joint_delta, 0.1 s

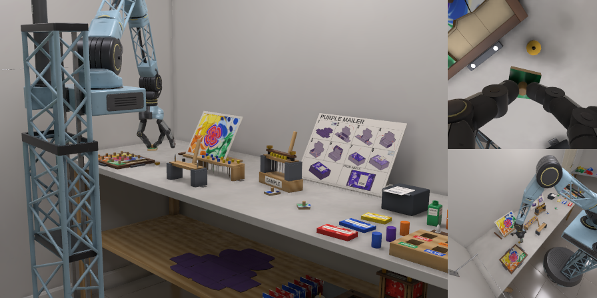R joints -46 50 -5 111 11 20 68, 506 406 111, 0 0 -100, 82 -58 0, 7, tips 0 -16 175, 30 95 176, 0 14 177, -30 95 176. Torso joints 681. Camera -823 -1824 583, 61 77 -19, 79 -62 0

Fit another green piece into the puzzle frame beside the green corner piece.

R410516460491598499664493t500506498i500501500m500491497r500501500
